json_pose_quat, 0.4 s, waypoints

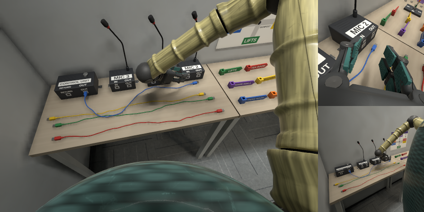R 734 -120 115, 50 -72 -47, -83 -56 -2, 50. Base. Camera 125 -1 632, 61 -1 -79, -1 -100 0
{"arm": {"position": [0.734, -0.120, 0.115], "rotation": [0.231, 0.756, -0.407, 0.458], "gripper": 0.050}, "base": [0.000, 0.000, 0.000]}

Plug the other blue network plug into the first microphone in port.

{"arm": {"position": [0.773, -0.207, 0.107], "rotation": [0.269, 0.715, -0.489, 0.421]}}
